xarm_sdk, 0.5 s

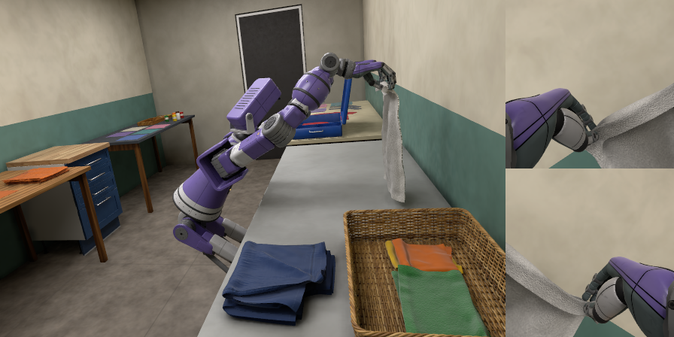R 734 -182 467, 58 4 -81, 81 1 58, 3, tips 12 40 123, 22 57 125, 5 60 126, -13 52 122. L 731 41 468, 59 1 -81, -81 -1 -59, 0, tips 19 -43 123, 21 -60 126, 4 -55 124, -13 -52 121. Base. Camera 561 -1558 608, -24 93 -28, 97 22 -12
right.set_servo_cartesian([733.6, -182.5, 466.7, 144.2, -1.8, 91.8])
right.set_gripper_position(24)
right.move_thumb(12.2, 40.5, 122.7)
right.move_index(21.8, 56.8, 125.4)
right.move_middle(4.5, 59.5, 126.2)
right.move_ring(-12.8, 51.8, 122.1)
left.set_servo_cartesian([731.3, 41.1, 468.4, -144.2, 0.0, -89.3])
left.set_gripper_position(0)
left.move_thumb(18.5, -43.2, 122.7)
left.move_index(20.7, -60.5, 126.1)
left.move_middle(4.1, -54.9, 124.4)
left.move_ring(-12.5, -51.6, 121.5)
base.move(0.0, 0.0, 0.0)

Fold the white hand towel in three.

right.set_servo_cartesian([706.7, -183.9, 428.7, 146.5, -2.0, 91.7])
right.set_gripper_position(0)
right.move_thumb(17.4, 59.1, 114.9)
right.move_index(20.4, 44.0, 120.2)
right.move_middle(4.7, 50.4, 122.1)
right.move_ring(-12.7, 52.2, 121.9)
left.set_servo_cartesian([705.0, 41.3, 430.0, -146.1, -0.1, -89.2])
left.move_thumb(17.3, -59.6, 115.7)
left.move_index(20.0, -44.5, 120.1)
left.move_middle(4.3, -51.7, 122.2)
base.move(0.0, 0.1, 0.0)
